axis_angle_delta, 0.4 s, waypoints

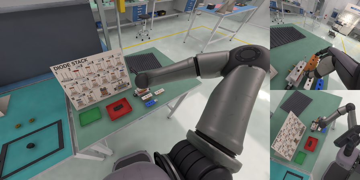R 493 -220 149, 46 10 -88, 20 -98 0, 40, tips 14 6 105, 13 79 106, 6 38 53, -9 36 47. Base. Head -18 52. Camera 122 -25 601, 58 -19 -79, -31 -95 0

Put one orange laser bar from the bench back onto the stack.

position: 3.3 0.9 -0.7; rotation: -0.03 0.83 0.56 1.5; gripper: 2.5; thumb: 0.1 1.7 -0.1; index: 0.1 -1.5 0.1; middle: 0.0 0.0 0.0; ring: 0.0 0.0 0.0
base: 0.0 0.0 0.0
head: 0.0 -0.2
